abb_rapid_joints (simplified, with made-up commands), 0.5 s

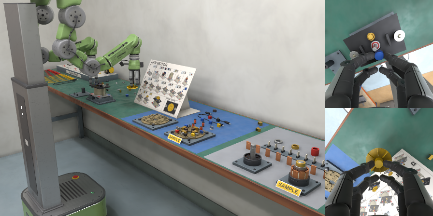R joints 4 -20 57 81 105 165 54, 439 -218 152, 0 1 -100, 67 74 0, 16, tips 19 -15 146, 18 16 146, -18 8 144, -18 -8 144. L joints -27 -54 75 87 52 -137 143, 313 81 126, 0 0 -100, -43 -90 0, 16, tips 19 16 146, 18 -16 146, -18 -9 144, -18 8 144. Torso joints 757. Base. Camera -681 -1910 641, 59 75 -30, 78 -62 -2
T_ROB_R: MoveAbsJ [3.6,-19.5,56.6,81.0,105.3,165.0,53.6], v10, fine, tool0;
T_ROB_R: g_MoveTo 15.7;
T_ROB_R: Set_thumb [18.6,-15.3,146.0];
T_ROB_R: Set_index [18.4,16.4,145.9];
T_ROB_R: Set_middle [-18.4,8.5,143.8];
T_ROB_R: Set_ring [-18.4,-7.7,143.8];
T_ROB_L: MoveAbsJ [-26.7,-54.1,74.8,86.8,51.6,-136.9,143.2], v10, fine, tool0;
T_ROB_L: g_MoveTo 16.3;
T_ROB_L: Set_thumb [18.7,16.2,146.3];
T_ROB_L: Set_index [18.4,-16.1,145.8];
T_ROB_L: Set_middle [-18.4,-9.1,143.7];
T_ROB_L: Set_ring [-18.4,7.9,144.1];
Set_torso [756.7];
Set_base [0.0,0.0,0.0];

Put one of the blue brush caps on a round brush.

T_ROB_R: g_MoveTo 1.3;
T_ROB_R: Set_thumb [18.6,-10.4,144.1];
T_ROB_R: Set_index [18.4,9.3,143.5];
T_ROB_R: Set_middle [-18.4,8.4,143.8];
T_ROB_R: Set_ring [-18.4,-7.9,143.6];
T_ROB_L: g_MoveTo 22.3;
T_ROB_L: Set_thumb [18.7,19.5,146.6];
T_ROB_L: Set_index [18.4,-19.6,146.2];
T_ROB_L: Set_middle [-18.4,-11.7,143.7];
T_ROB_L: Set_ring [-18.4,10.5,144.1];
Set_base [0.0,-0.2,0.0];
